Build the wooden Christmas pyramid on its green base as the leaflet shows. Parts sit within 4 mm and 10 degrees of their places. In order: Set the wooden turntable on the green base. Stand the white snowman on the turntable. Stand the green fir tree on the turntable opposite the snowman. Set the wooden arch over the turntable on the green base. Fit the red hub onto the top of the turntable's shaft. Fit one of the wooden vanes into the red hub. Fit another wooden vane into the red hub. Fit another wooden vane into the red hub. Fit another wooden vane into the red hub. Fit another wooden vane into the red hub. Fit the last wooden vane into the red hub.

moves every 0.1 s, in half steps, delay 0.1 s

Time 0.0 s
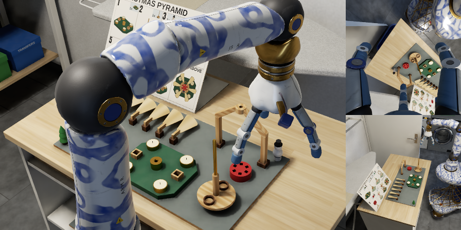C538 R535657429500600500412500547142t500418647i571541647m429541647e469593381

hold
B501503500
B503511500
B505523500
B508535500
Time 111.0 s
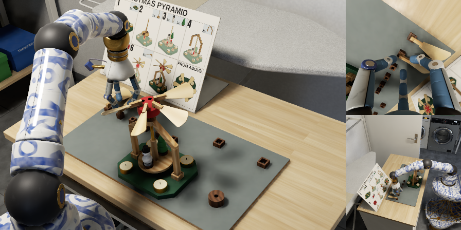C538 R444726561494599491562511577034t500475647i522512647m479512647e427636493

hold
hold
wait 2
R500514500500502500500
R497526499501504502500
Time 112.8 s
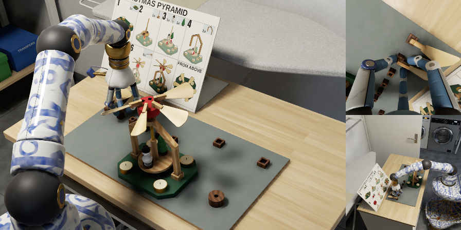C538 R444733561493599492563511577022t500475647i514508646m486508646e427638494

Ri494496498m506497498
Ri494496498m506497498
Ri493497497m506497497
hold
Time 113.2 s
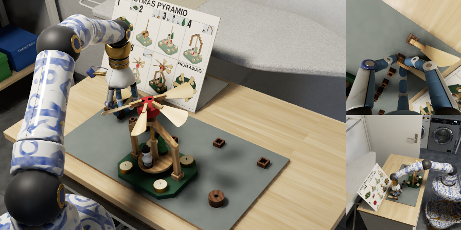C538 R444733561493599492563511577016t500475647i511505645m490505645e427638494

Rm506498497
hold
hold
R501498502
R502496503
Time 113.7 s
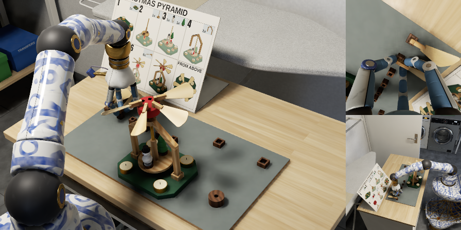C538 R444733561493599492563511577016t500475647i510505645m490505644e427639494

R504484503
R502470499
R503456496
R503446489500496500500
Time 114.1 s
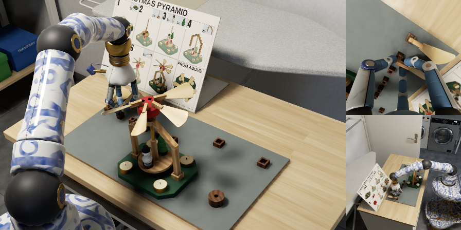C538 R444728561493599492563511577015t500475647i510504645m490504644e427636493

R509432472500482500500
R516424454500466500500
R521422443501452497500
R523426439501444497500
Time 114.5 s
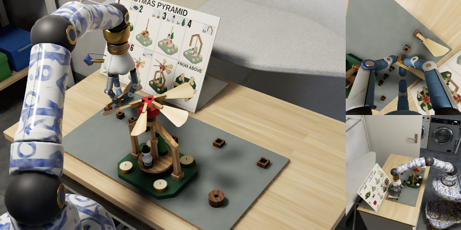C538 R446714554494600492550510586015t500475647i510504645m490504644e427624484

R523428434500440500500e499438441
R525432433498438501500
R524432432498438501500
R524434432500438500500
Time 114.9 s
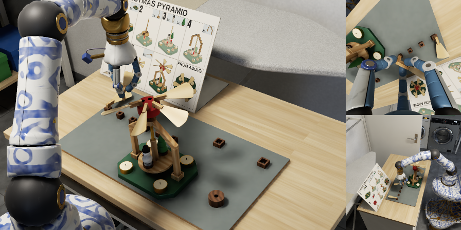C538 R451700541499600492509508599015t500475647i510504645m490504644e428611471

R525434431500438500500
R525436431499438498500
R527438430500438500500
R526440428500438500500
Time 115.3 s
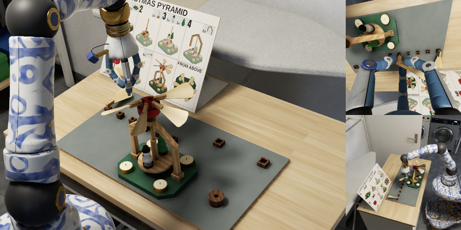C538 R457686527503600493466507594015t500475647i510504645m490504644e429601455

R526440428498440501500
R527442425498442501500
R526452428498452501500
R523462434498466501500
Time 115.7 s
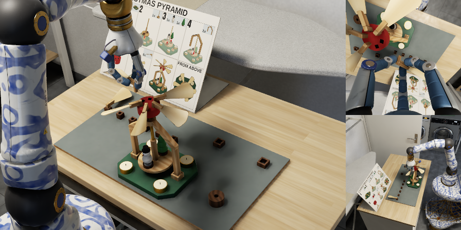C538 R462674512505600496430507571015t500475647i510504645m490504644e428595439

R517482453498482501500
R510500474500492500500
R505506488
hold
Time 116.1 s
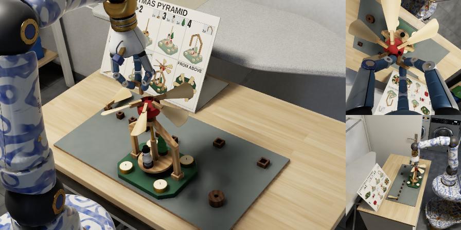C538 R465672503505600496422506562015t500475647i510504645m490504644e427594433

hold
hold
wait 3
R499504498502502499500
R499508494
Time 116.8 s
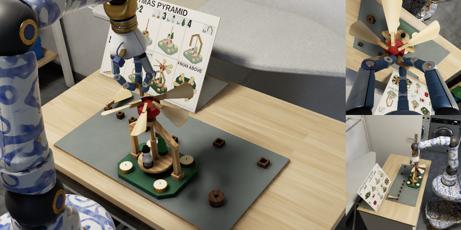C538 R465672503505600496422507562015t500475647i510504645m490504644e427594433

R499510494503504498500
R498512497
R500512500502502499500
R502512503
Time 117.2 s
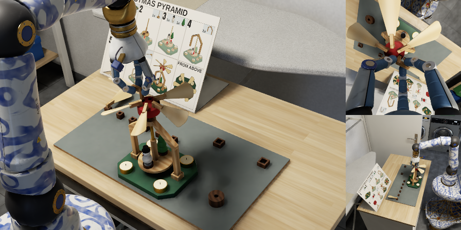C538 R465674502506600498424506564015t500475647i510504645m490504644e426594432

R501514502500498500500
R499516498500494500500
R498518497500492500500
R499516498500494500500
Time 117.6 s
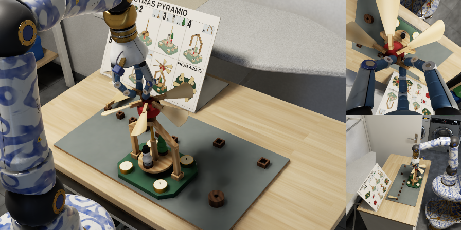C538 R465677502507600498422506562015t500475647i510504645m490504644e426594433

R499510498500496500500
hold
hold
hold
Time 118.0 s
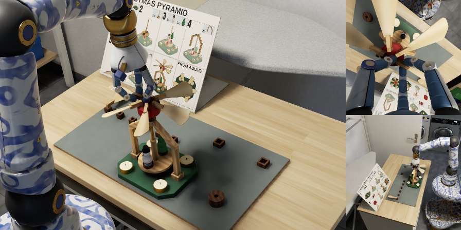C538 R465679502507600498420506560015t500475647i510504645m490504644e426594433

hold
Ri497499499m503499499
Ri499500500m501500500
Rt500499500i501501500m499501500
Rt500498500i501501500m499501500
Rt500497500i502501500m498501500
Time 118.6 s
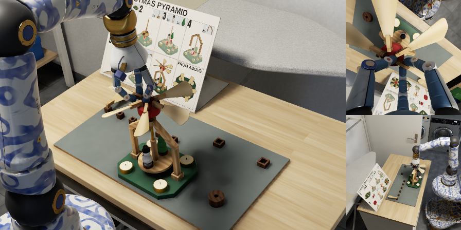C538 R465679502507600498421506560017t500474647i512505645m489504645e426594433

R500498500t500496500i503502500m497502500
R500486500t500498500m497502500
R498472501t500501500
R497462504t500503500i505504501m494504501
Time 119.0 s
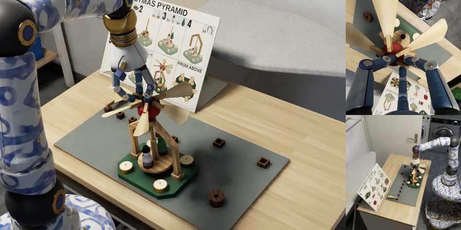C538 R465677502507600498421506560024t500471647i514506645m486506645e426594432

R493462513500504500500t500504500i506505501m493505501
R483476539499516498500i506505501
R470494565499528498500m496504501
R464506580498544501500
